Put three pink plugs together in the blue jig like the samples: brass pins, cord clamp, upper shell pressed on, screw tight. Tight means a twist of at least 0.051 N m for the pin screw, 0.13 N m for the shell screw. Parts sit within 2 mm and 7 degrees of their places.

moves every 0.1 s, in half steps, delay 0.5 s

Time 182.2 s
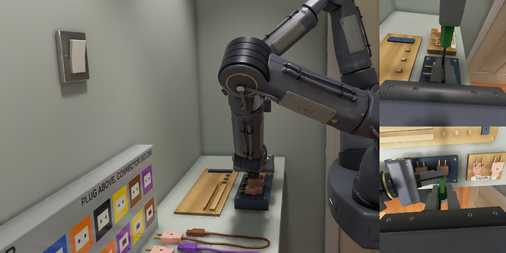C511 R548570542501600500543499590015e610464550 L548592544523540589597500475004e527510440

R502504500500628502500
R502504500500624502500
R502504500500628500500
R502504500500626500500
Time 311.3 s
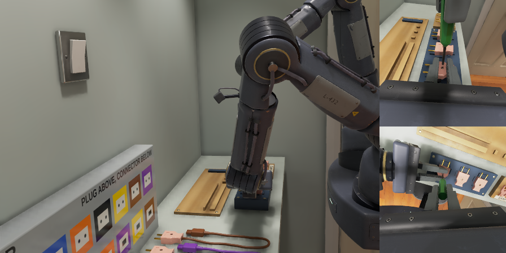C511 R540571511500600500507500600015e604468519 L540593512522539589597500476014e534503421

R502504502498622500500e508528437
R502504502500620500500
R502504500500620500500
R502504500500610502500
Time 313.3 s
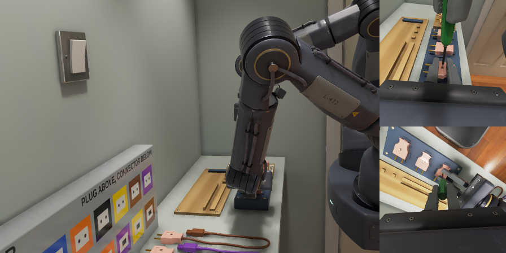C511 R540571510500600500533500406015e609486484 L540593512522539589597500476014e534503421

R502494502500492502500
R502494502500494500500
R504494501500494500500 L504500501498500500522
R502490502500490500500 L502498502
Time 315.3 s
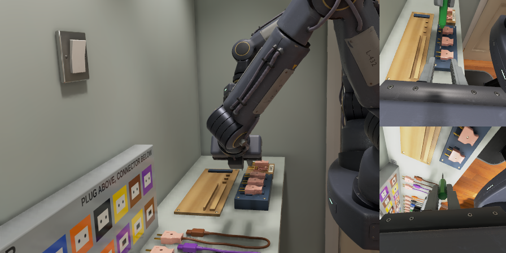C511 R534557514488588454590530533015e608464533 L528567490520560578597500475030e564475419

R501508506493464534500 L512490544
R504504501498484517500 L509494521
hold
R502498500 L502500500500500500500
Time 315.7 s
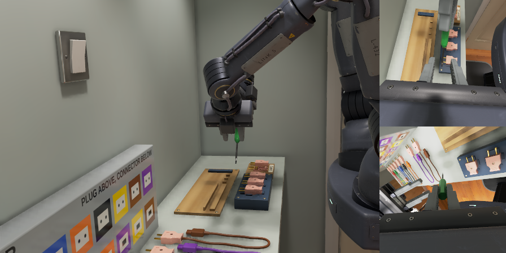C511 R531555516483575436540564565015e605465547 L527556503518571569597500475030e570471425

L502500500
hold
hold
hold
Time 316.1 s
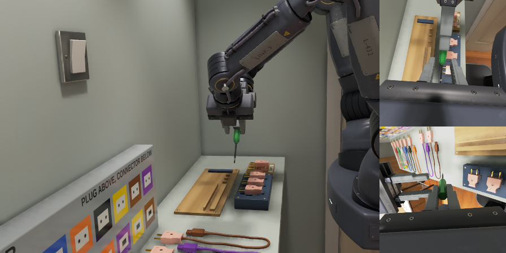C511 R531556517482570431518571568015e603466550 L529555509517571569597500475030e569471426

L505510513500500498500
L508522527498502498500
L508526529
L509522523
L507512513
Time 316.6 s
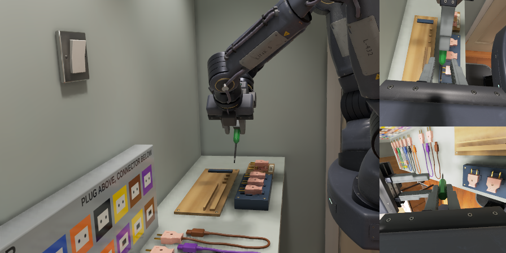C511 R531556517482571432518571568015e603466550 L529555509517571569597500475030e569471427

hold
hold
L502498500500500500470
hold
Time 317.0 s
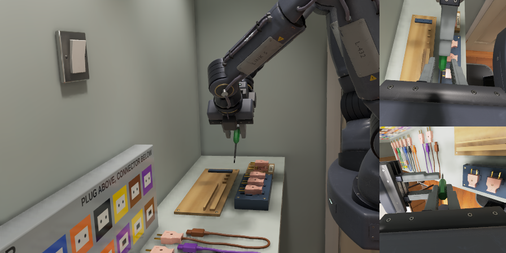C511 R531556517482571432518571568015e603466550 L530560514519571568597499474030e565472430

hold
hold
hold
hold
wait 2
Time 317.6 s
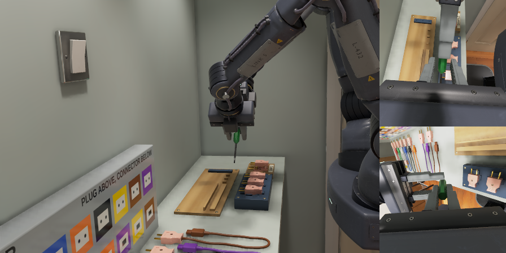C511 R531556517482571432518571568015e603466550 L530561515519571568597499474023e564472430

R502500500500500500517
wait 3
R502498500
hold
R504490507
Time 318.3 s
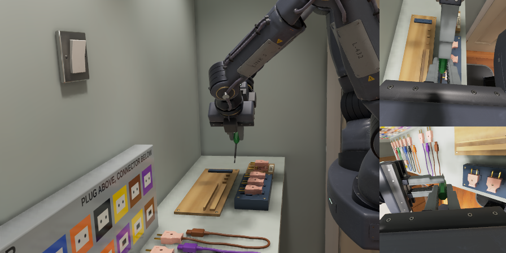C511 R531556517482571431518571568019e603466550 L530561515519571568597499474015e564472431

R507478521
R513462538
R517446558
R520442573e538494522 L503504493498504502500
R523450585 L505514478493516508500
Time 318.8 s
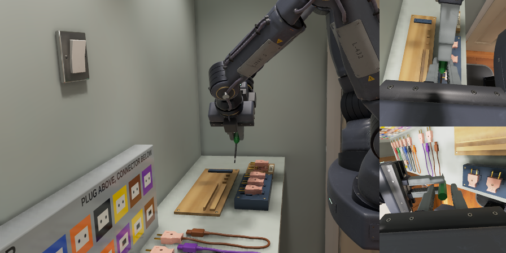C511 R531556517482571432518571568032e604466550 L530561515519571568597499474015e564472430

R522460579500498500500 L509526459487530515500
R519468567 L512538442481544525500
R513480542 L513546429478554530500
R508492517 L514546423474560532500
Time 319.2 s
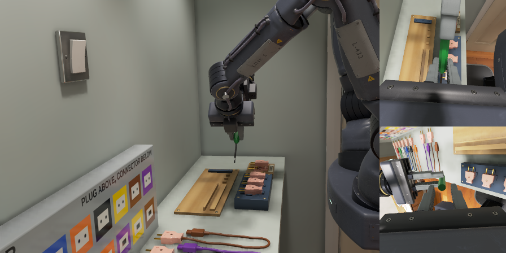C511 R534547527482571432518571568032e611465555 L530561514519571567597499474015e564472430

R502498502 L512546424474560532500
L509548422472562533500
L508546425472562533500
L507546423473562535500
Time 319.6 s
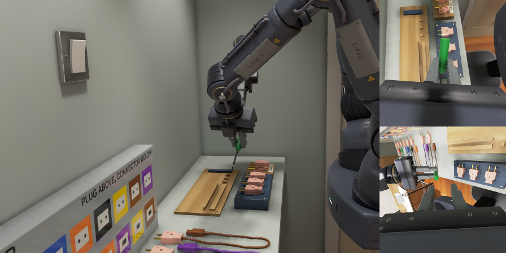C511 R538540542482571431518571568032e615465559 L532567505524581554586508450015e564472431

L506552425474558532500
L504564427476556530500
L503574440481546525500
L504576462487530517500
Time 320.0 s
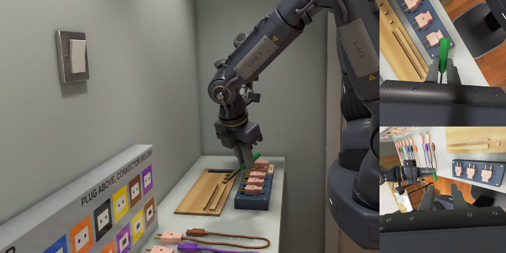C511 R538539543482571431518571568032e615465559 L534578489521594527553512416015e565472432

L504566481493514508500
L502552491
L502530498
L502514500500500502500
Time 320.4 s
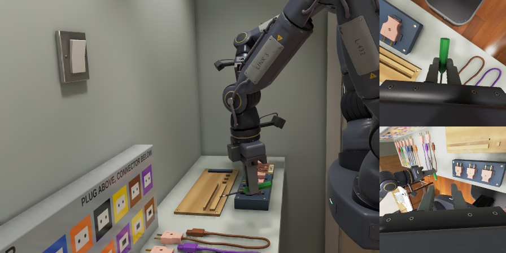C511 R538539543482571431518571568032e615465559 L534590473505600504511504401015e564472435

hold
hold
hold
hold
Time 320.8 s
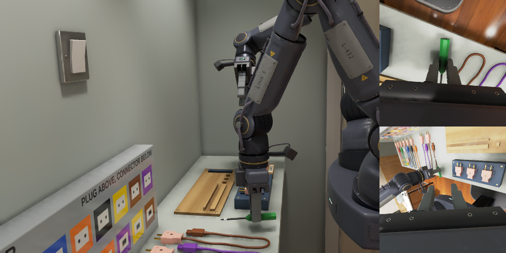C511 R538539543482571431518571568032e615465559 L535603470501600500502500400015e557476442

hold
hold
L500498498
hold
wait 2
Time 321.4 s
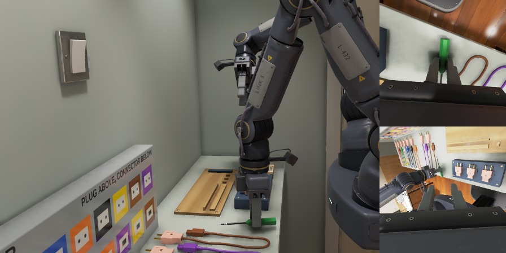C511 R538539543482571431518571568032e615465559 L535604470500600500502500400015e557476442

L502504500
L502510500
L502512500502500502500
L502510500
L504506499500500502500
hold
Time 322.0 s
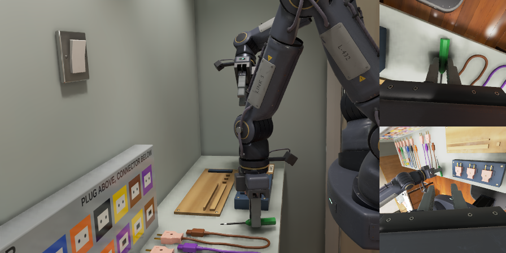C511 R538539543482571431518571568032e615465559 L534605470500600500502500400015e557476442

hold
hold
L502498500
hold
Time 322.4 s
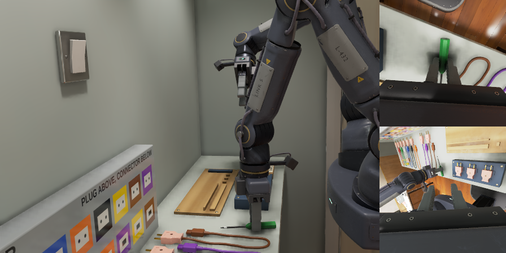C511 R538539543482571431518571568032e615465559 L535607470499600501502501400015e556477444

L502500500500500500500
hold
L502500500500500500516
hold
hold
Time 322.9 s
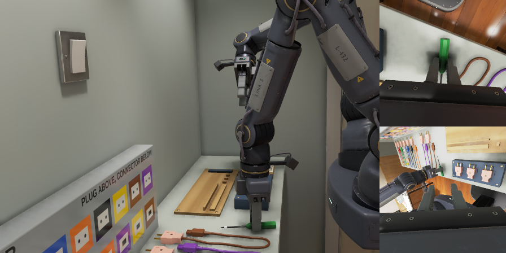C511 R538539543482571431518571568032e615465559 L535606470499600501502501400015e556476444

hold
hold
hold
L500498498
L502488498
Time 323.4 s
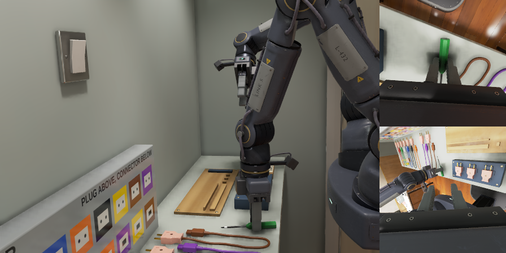C511 R538539543482571431518571568032e615465559 L535607470499600501502501400019e556477444

L502472500
L502450500
L502430500
L502416500
L502412500
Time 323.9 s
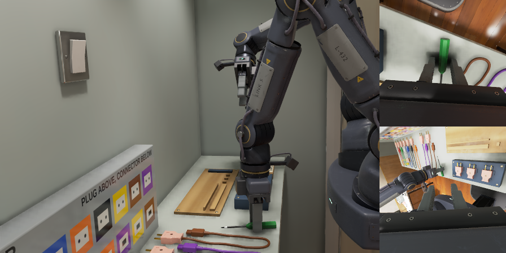C511 R538539543482571431518571568032e615465559 L535606470499600501502501400031e556476443

L500424500
L500440500
L502464500
hold
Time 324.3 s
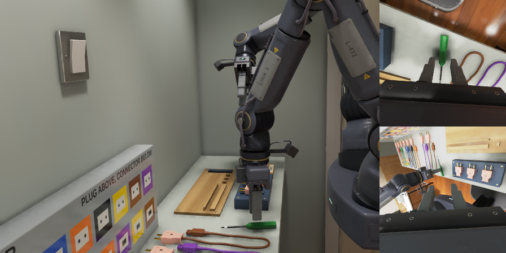C511 R538539543482571431518571568032e615465559 L535595470499600501502501400031e567470435

hold
hold
hold
hold
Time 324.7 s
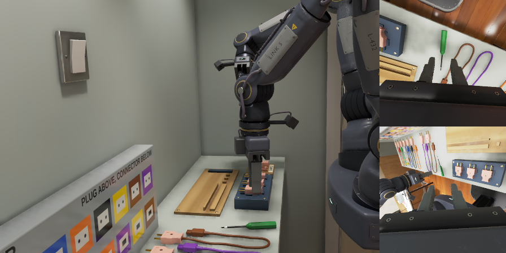C511 R538539543482571431518571568032e615465559 L535580470499600501501501400031e576467428

hold
hold
hold
hold
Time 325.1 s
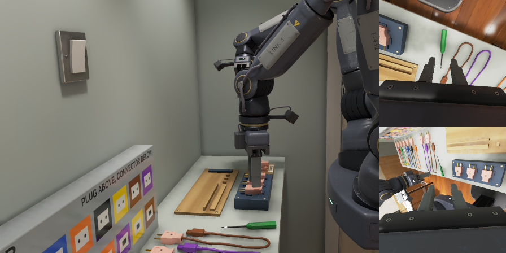C511 R538539543482571431518571568032e615465559 L535579470499600501502501400031e576467428

hold
hold
hold
hold
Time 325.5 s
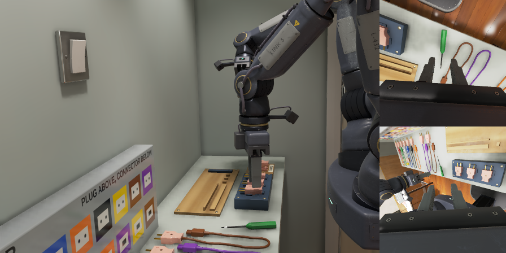C511 R538539543482571431518571568032e615465559 L535579470499600501502501400031e576467428

hold
hold
hold
hold
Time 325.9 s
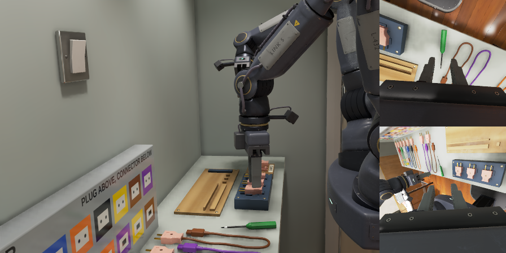C511 R538539543482571431518571568032e615465559 L535579470499600501502501400031e576467428

done
